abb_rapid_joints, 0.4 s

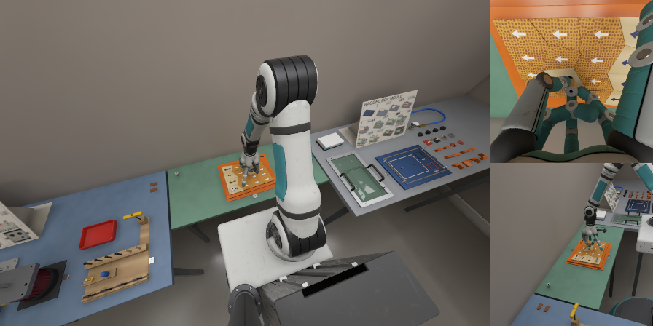R joints 1 31 125 -1 23 -37, 474 -10 74, 0 -1 -100, 79 61 0, 17, tips 0 -16 147, 112 -36 129, 10 13 146, -9 14 147, 20 7 93. Torso joints 753. Base. Camera 10 165 867, 53 -17 -83, -30 -95 0
MoveAbsJ [1.1,31.2,125.4,-1.5,23.1,-37.3], vmax, fine, tool0;
g_MoveTo 16.6;
Set_thumb [0.0,-15.9,146.8];
Set_index [112.1,-36.5,129.3];
Set_middle [9.7,13.5,146.4];
Set_ring [-9.0,13.6,147.0];
Set_little [19.9,6.7,93.3];
Set_torso [753.0];
Set_base [0.0,0.0,0.0];

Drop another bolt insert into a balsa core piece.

MoveAbsJ [-12.9,30.7,128.0,-0.5,21.0,-26.1], vmax, fine, tool0;
g_MoveTo 2.1;
Set_thumb [0.0,-12.6,145.2];
Set_index [111.5,-35.9,129.1];
Set_middle [7.1,10.6,144.4];
Set_ring [-6.0,11.4,145.2];
Set_little [20.0,6.7,93.2];
